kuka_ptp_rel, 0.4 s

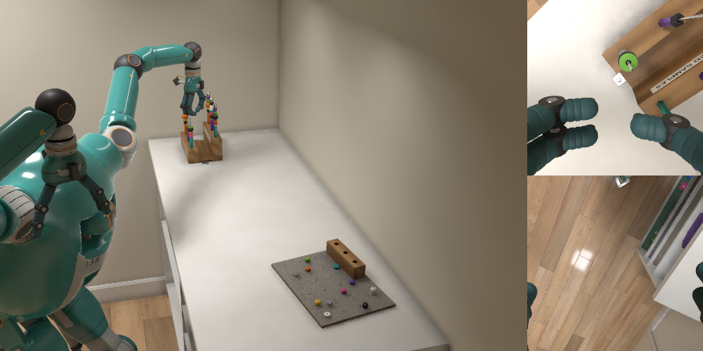R joints 170 100 -91 121 140 -115 4, 278 -284 1166, -1 0 -100, 47 88 0, 126, tips 0 -75 146, 12 74 147, -12 74 147. L joints 82 140 -98 58 -48 85 14, 88 790 1004, 0 1 -100, 16 99 1, 23, tips 0 20 129, 12 -20 130, -12 -20 130. Torso joints 394. Base. Camera 961 -1198 1772, -26 86 -43, 96 29 0

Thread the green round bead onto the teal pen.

R: PTP_REL {A1 0.03, A2 -0.01, A3 0.02, A4 0.04, A5 0.05, A6 0.00, A7 0.06}
L: PTP_REL {A1 -6.20, A2 3.50, A3 12.00, A4 18.97, A5 -1.44, A6 -4.27, A7 9.97}
L: GRIP(19.1)
L: SET_thumb({thumb_x 0.0, thumb_y -1.1, thumb_z -0.8})
L: SET_index({index_x 0.0, index_y 0.9, index_z -0.8})
L: SET_middle({middle_x 0.0, middle_y 0.9, middle_z -0.5})
